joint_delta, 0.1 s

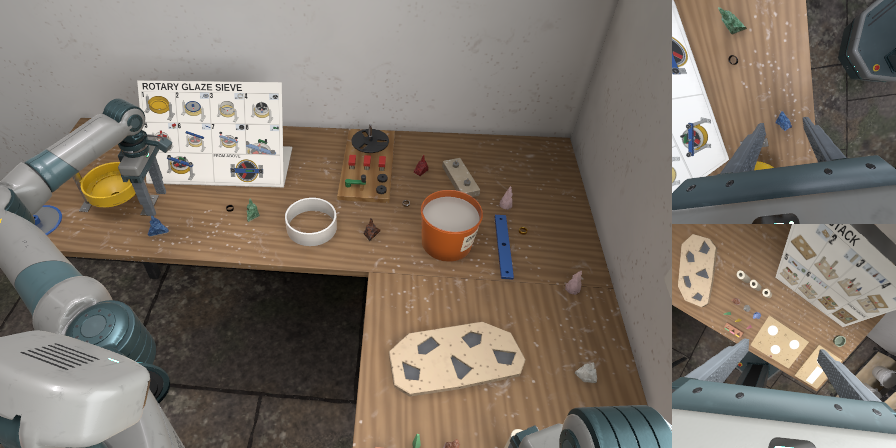R joints 124 47 -90 110 -59 105 -108, 484 -243 399, 0 0 -100, -8 -100 0, 128. L joints 96 117 -91 88 87 -94 -59, 186 830 129, 0 0 -100, -50 -86 0, 70. Torso joints 667. Base. Camera 230 -306 1096, 26 64 -72, 91 -41 -3

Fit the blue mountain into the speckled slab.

L500500496497500503497500
